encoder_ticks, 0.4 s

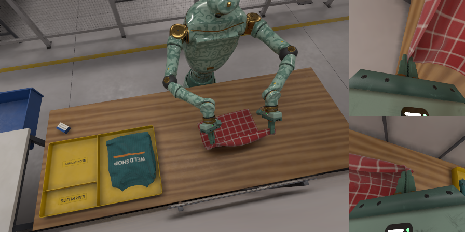R joints 77 24 -60 73 52 -75 -144, 750 -175 184, 77 2 -64, 33 -87 37, 2. L joints 100 27 -101 72 64 -58 -8, 754 177 186, 77 0 -63, -63 -1 -77, 2. Torso joints 288. Base. Camera 991 -414 1137, -42 6 -91, 18 98 -3
2928,2319,1365,2876,2645,1192,409,2,3190,2352,896,2867,2772,1393,1959,2,288,0,0,2048

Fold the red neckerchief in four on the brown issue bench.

2914,2308,1352,2826,2608,1282,359,0,3183,2370,876,2918,2741,1369,2037,1,288,0,0,2048
